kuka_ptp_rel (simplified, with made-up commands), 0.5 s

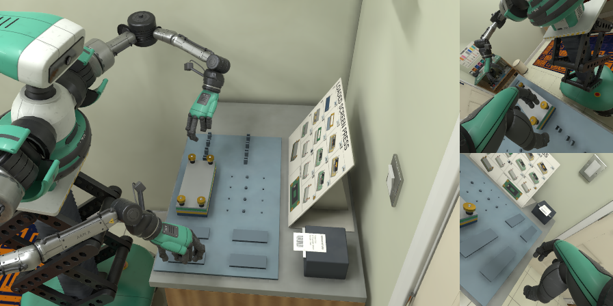R joints 126 86 -123 132 62 -56 44, 461 -263 109, -1 0 -100, 98 18 -1, 60, tips 15 10 125, 24 84 125, 7 84 125, -10 40 66, -21 39 59. L joints 112 64 -104 102 132 -78 -82, 443 206 144, -1 -1 -100, 40 92 -1, 60, tips 15 -9 124, 24 -84 125, 6 -84 125, -10 -40 66, -21 -39 60. Torso joints 220. Base. Camera 680 -966 1080, -9 75 -66, 99 10 -2

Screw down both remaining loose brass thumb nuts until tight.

R: PTP_REL {A1 -0.24, A2 -0.14, A3 -0.19, A4 -0.14, A5 -0.25, A6 0.26, A7 0.15}
R: GRIP(59.9)
L: PTP_REL {A1 4.37, A2 12.97, A3 0.13, A4 8.58, A5 -10.25, A6 13.15, A7 32.02}
L: GRIP(59.9)
SET_torso({t1 1.5})
